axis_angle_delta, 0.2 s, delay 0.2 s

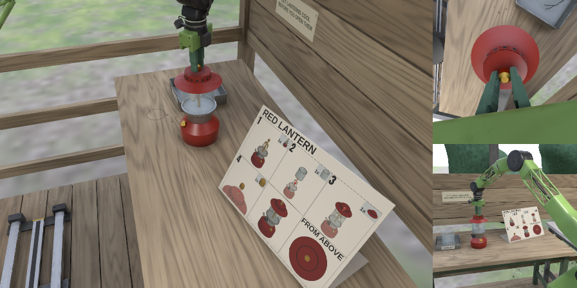R 986 87 272, 0 0 -100, 97 25 0, 22. Camera 368 -642 800, 52 54 -66, 72 -69 0

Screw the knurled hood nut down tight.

position: 0.0 0.0 0.0; rotation: 0.00 0.00 -1.00 37.8; gripper: 0.0
